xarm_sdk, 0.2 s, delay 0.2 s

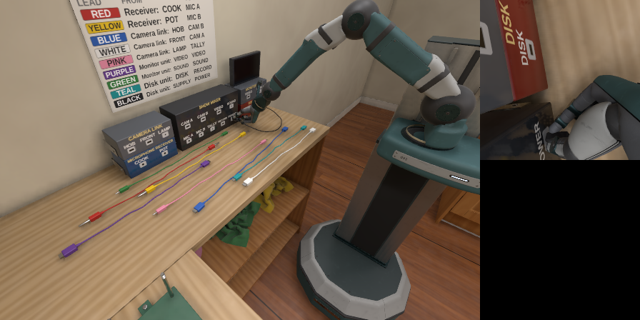R 177 -693 40, 43 -84 -32, -41 13 -90, 0, tips 10 37 123, 17 56 126, 7 45 62. Base. Camera 880 -37 540, -59 -53 -62, -67 75 0
arm.set_servo_cartesian([176.7, -693.4, 39.9, -109.7, -16.9, -146.8])
arm.set_gripper_position(0)
arm.move_thumb(10.5, 37.1, 123.4)
arm.move_index(16.9, 56.5, 126.0)
arm.move_middle(6.9, 45.2, 62.4)
base.move(0.0, 0.0, 0.0)

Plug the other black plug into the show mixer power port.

arm.set_servo_cartesian([177.4, -692.5, 38.6, -109.3, -17.0, -146.8])
arm.move_thumb(18.6, 61.9, 113.3)
arm.move_index(21.1, 28.2, 111.9)
arm.move_middle(6.9, 45.2, 62.2)
base.move(-0.2, 0.0, 0.0)
